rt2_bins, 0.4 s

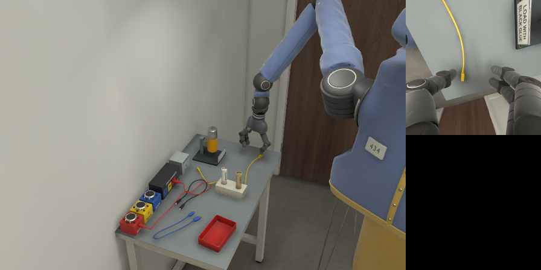R -85 -781 69, 2 -9 -100, 18 -98 9, 70, tips 0 -47 175, 15 46 176, -15 45 177. Base. Camera 1133 431 1243, -50 -67 -54, -79 61 -2

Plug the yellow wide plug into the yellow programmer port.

0 125 127 125 128 130 124 138 128 128 128 128 128 128 128 128 128 128 128 128
